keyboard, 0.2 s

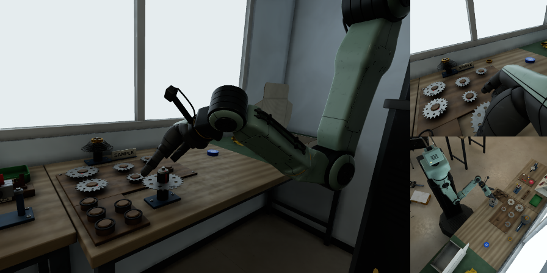R -119 197 555, -66 75 4, 1 -3 100, 82, tips 20 -13 147, 20 125 148, 8 52 91, -14 48 80. Base. Camera 331, 1 23 97, 100 -6 0

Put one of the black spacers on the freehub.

> d1 r3 s4 e1
